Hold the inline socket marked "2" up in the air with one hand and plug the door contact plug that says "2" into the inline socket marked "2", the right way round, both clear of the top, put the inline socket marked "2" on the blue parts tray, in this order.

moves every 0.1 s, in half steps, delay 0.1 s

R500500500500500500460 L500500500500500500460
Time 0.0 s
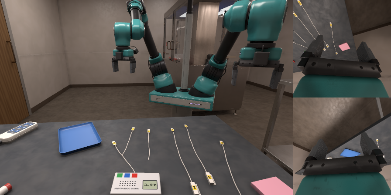C518 R472532461500600500591500458094 L584530372501600500591499458094

R502506484497496499460 L497502499497500502460
R500514460493490500460 L494506499492498505460
R500522431488482500460 L492512496486498507460
R501528411486476500460 L490516492479498509460
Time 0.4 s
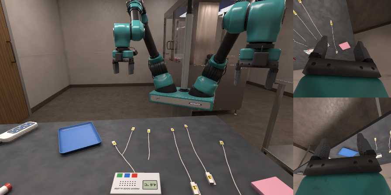C518 R472535453500600495594498465067 L583532372497600494591500459066

R502532398483474499460 L488518493478498510460
R503534395483472499460 L487518494479496512461
R503534395483472499468 L488518493477496513500
R502534398481472500500 L489518490476496511500
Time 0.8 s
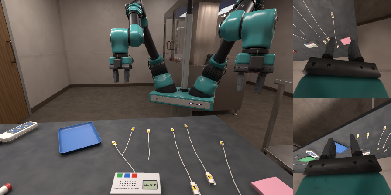C518 R473541433503599485599495484036 L580535370490597479592501461034

R502534398481472500500 L487522492478496510500
R503534392481472500500 L485528491476496511500
R502530398483474499500 L482532490478494510500
R502530405483476499500 L477538491481492508500
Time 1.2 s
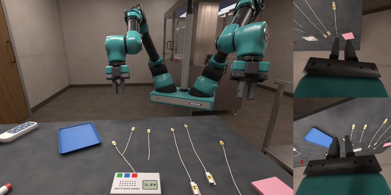C518 R473549407508596472600494508017 L576542368483590460593501464018

R502532408483476499500 L473548492486490507500
R502532401483474499500 L470556491491488504500
R503532395481472500500 L468562492496488501500
R505532394481472500500 L470564491499488498500
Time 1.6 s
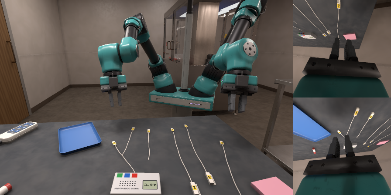C518 R474555389514592464597495525017 L571552367484587453596501471018

R505538401483474499500 L476566492499490498500
R503550414484476498500 L481566493499492498500
R502554437487482499500 L488558496
R500550467493492500500 L496544498
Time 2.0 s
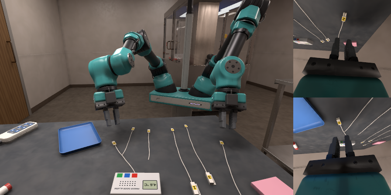C518 R475566368522587456590499544017 L565567365489587452597500478018

R501538490 L500528500
R500516500
L500502500
R500500500
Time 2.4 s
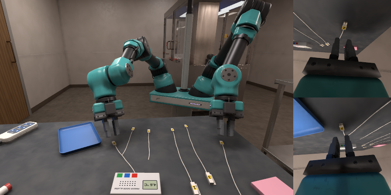C518 R475571366523586455589500545017 L565571365489587451597500477018

hold
R503506498500498500500 L500506500
R511518491500496500500 L499524498
R514528488500496500500 L498538497
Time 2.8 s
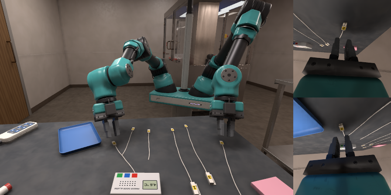C518 R476573365523586456589500546017 L565573365489587452597500477018

R510528493 L499534498
R502520499 L498522501
R500516500 L500514500
R500508500 L500510500
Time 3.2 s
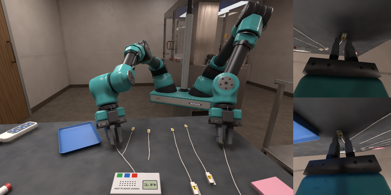C518 R477578365524586456588500547017 L565579365489587451597500477018

R500504500
hold
hold
hold
R500500500500498500483 L500500500500500500483
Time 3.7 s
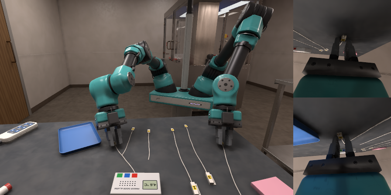C518 R477578365524586456588500547017 L565580365489587452597500477018

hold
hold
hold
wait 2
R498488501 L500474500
